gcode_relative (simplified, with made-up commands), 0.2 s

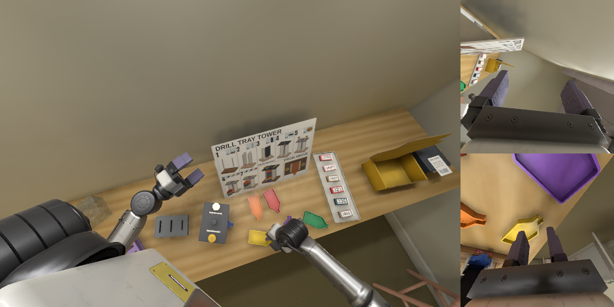R 269 -141 51, -25 5 -97, -19 -98 0, 34. L 293 235 317, 96 -26 4, 3 27 96, 94. Base. Camera 208 33 866, 32 22 -92, 56 -83 0

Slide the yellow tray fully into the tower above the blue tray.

T1 G91 G1 X2.7 Y-5.1 Z2.2 A0.5 B2.0 C-16.5 S33.7
